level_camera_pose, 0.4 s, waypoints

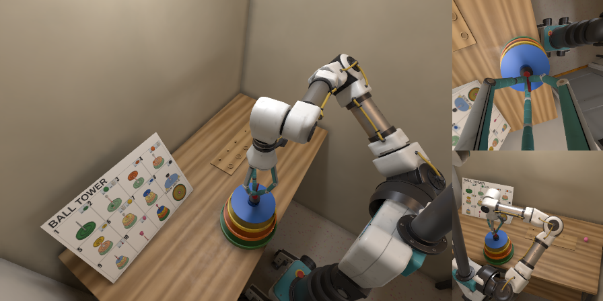R 125 629 369, 3 100 -9, 14 -9 -99, 0, tips 0 -8 198, 7 4 199, -3 2 199. Base. Camera 862, 4 76 65, 100 -5 0
R531657342503600491514491401000t500500500i500500500m500500500 B500500500

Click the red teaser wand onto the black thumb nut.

R531660342504600491514491401034t500520491i473484486m526484485
